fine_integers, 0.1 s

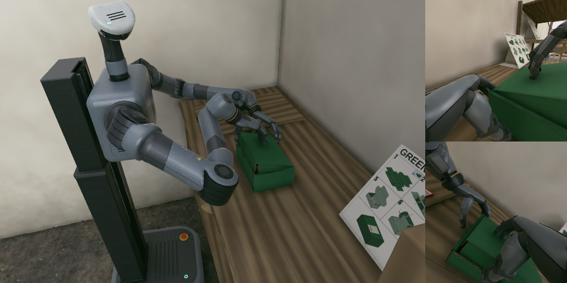R 484 -7 946, 5 1 -100, 100 8 5, 77, tips 17 0 123, 28 94 125, 6 94 124, -17 94 121. L 575 79 875, -19 -60 -78, -86 48 -16, 78, tips 16 1 123, 28 -93 125, 6 -94 124, -17 -94 121. Base. Camera 258 -936 1613, 7 82 -57, 99 -13 -6
48359,-689,94645,21160,22880,641,7716,1734,41,12340,2787,9394,12502,560,9421,12427,-1682,9397,12076,57483,7876,87484,12426,-22599,6279,7771,1647,59,12346,2783,-9334,12454,560,-9390,12426,-1685,-9441,12086,0,0,0

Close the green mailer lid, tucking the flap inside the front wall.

47814,-774,94229,21253,22922,412,7789,1646,-59,12339,2813,9412,12500,560,9441,12428,-1648,9420,12074,57469,7916,87471,12417,-22602,6286,7771,1658,-3,12344,2796,-9272,12462,560,-9390,12427,-1699,-9494,12085,-1,0,-1
